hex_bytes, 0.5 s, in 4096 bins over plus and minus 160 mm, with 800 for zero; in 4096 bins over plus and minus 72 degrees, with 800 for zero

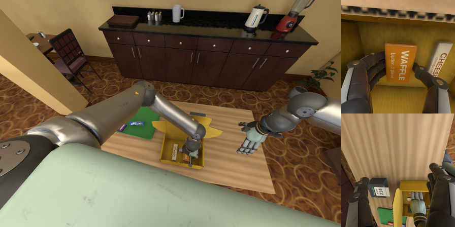R 373 564 225, 2 99 13, -17 14 -98, 126, tips 0 -75 145, 23 74 147, 0 74 147, -23 74 147. L 113 777 201, 1 100 4, -99 1 17, 52, tips 0 38 145, 23 -33 147, 0 -32 147, -23 -32 147. Base. Head 16 56. Camera 801, 0 83 56, 100 0 0

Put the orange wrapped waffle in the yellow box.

8008008008008008000008008008008008008008008008008008008007F97FC7D980080080090A80091083C80075B81A80075A81A80076781A800800800800800
